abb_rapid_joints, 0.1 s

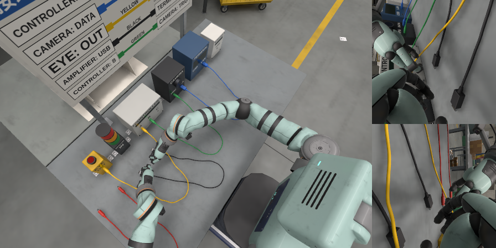R joints 82 27 -51 84 93 -66 -38, 588 95 51, 54 18 -82, -32 95 0, 18, tips 14 18 91, 14 61 92, 6 37 62. L joints 71 77 -56 122 71 -56 10, 560 200 49, 52 23 -82, -40 92 0, 18, tips 14 -18 91, 14 -61 92, 6 -36 62. Torso joints 165. Base. Camera 378 169 821, 22 -32 -92, -79 -61 2
T_ROB_R: MoveAbsJ [81.9,26.8,-50.5,83.5,92.5,-65.9,-37.9], vmax, fine, tool0;
T_ROB_R: g_MoveTo 18.3;
T_ROB_R: Set_thumb [14.4,18.0,90.7];
T_ROB_R: Set_index [14.1,60.9,91.8];
T_ROB_R: Set_middle [5.6,36.9,62.2];
T_ROB_L: MoveAbsJ [71.1,77.4,-56.5,121.7,71.1,-56.0,10.2], vmax, fine, tool0;
T_ROB_L: g_MoveTo 18.1;
T_ROB_L: Set_thumb [14.0,-17.8,90.7];
T_ROB_L: Set_index [14.2,-60.8,91.7];
T_ROB_L: Set_middle [5.5,-36.3,62.2];
Set_torso [164.8];
Set_base [0.0,0.0,0.0];

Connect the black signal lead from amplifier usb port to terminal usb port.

T_ROB_R: MoveAbsJ [79.3,26.0,-51.3,83.1,89.6,-63.6,-39.3], vmax, fine, tool0;
T_ROB_R: g_MoveTo 18.7;
T_ROB_R: Set_thumb [14.4,17.8,90.8];
T_ROB_R: Set_index [13.8,61.3,91.4];
T_ROB_R: Set_middle [5.6,36.9,62.4];
T_ROB_L: MoveAbsJ [68.1,75.5,-57.1,121.1,65.8,-55.1,11.9], vmax, fine, tool0;
T_ROB_L: g_MoveTo 18.2;
T_ROB_L: Set_thumb [14.2,-17.8,90.7];
T_ROB_L: Set_index [14.2,-60.9,91.7];
T_ROB_L: Set_middle [5.5,-36.3,61.6];
